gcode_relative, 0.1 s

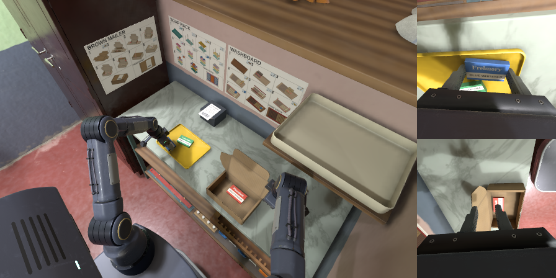R 547 -132 1026, 22 19 -96, -97 3 -22, 34. L 513 473 826, 32 -5 -95, 16 99 0, 79. Base. Camera 125 -199 1845, 44 41 -80, 69 -73 0

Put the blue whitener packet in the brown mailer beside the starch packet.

T2 G91 G1 X-4.3 Y-3.5 Z19.8 A0.0 B0.0 C0.5 S69.2
